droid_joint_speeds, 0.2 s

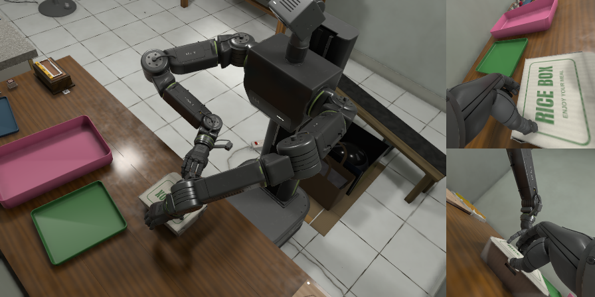R joints 84 34 -109 128 -19 -66 103, 493 35 76, 64 38 -67, 58 34 74, 24, tips 13 21 105, 18 58 105, 3 58 105, -11 59 102, -23 60 92. L joints 109 15 -131 58 -35 51 158, 628 69 59, -26 3 -96, -66 72 21, 67, tips 13 1 104, 18 -78 106, 3 -78 105, -11 -79 102, -23 -79 90. Torso joints 603. Base. Camera 927 499 994, -49 -42 -76, -72 69 9

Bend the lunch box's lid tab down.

[-0.07, -0.01, -0.01, -0.07, -0.08, 0.03, 0.03, 0.70, 0.000, 0.000, 0.000, 0.000, 0.000, 0.000, 0.000, 0.000, 0.000, 0.000, 0.000, 0.000, 0.000, 0.000, 0.000, 0.00, 0.00, 0.00, -0.01, 0.00, 0.00, 0.00, 0.35, 0.000, 0.000, 0.000, 0.000, 0.000, 0.000, 0.000, 0.000, 0.000, 0.000, 0.000, 0.000, 0.000, 0.000, 0.000, 0.000, 0.000, 0.000, 0.00]
